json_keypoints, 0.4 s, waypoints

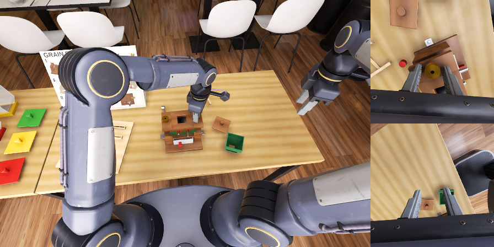R 343 -419 298, -1 0 -100, -92 39 1, 40. L 443 -106 153, 0 0 -100, -88 47 0, 40. Base. Camera 41 -9 733, 53 -6 -84, -11 -99 0
{"right": {"points": [343.5, -419.5, 418.3, 370.3, -431.0, 298.1, 315.1, -407.4, 298.5]}, "left": {"points": [443.4, -105.7, 272.8, 416.8, -91.8, 152.9, 469.3, -119.9, 152.8]}, "base": [0.0, 0.0, 0.000]}

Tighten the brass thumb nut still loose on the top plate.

{"right": {"points": [343.3, -419.0, 418.6, 370.1, -430.4, 298.4, 314.9, -406.8, 298.8]}, "left": {"points": [443.2, -105.6, 272.9, 434.3, -101.1, 152.9, 451.9, -110.6, 152.9]}, "base": [0.3, -0.1, 0.000]}
